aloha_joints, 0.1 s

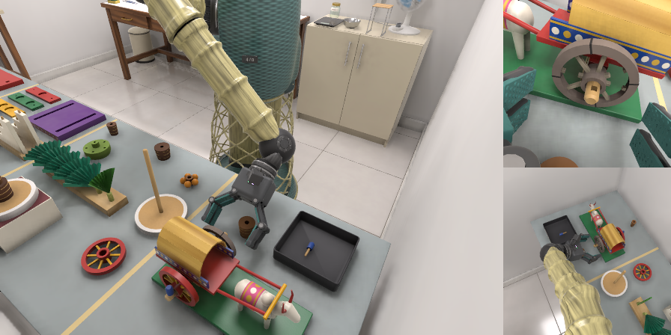R joints 114 1 41 90 60 71 129, 917 18 54, 76 -41 -51, -48 -88 0, 105. Torso joints 548. Camera 1322 95 581, -77 -6 -64, -8 100 2
[1.994, 0.009, 0.718, 1.564, 1.039, 1.245, 2.257, 0.93, 0.548]

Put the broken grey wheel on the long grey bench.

[1.986, 0.016, 0.712, 1.545, 1.032, 1.230, 2.245, 0.93, 0.548]
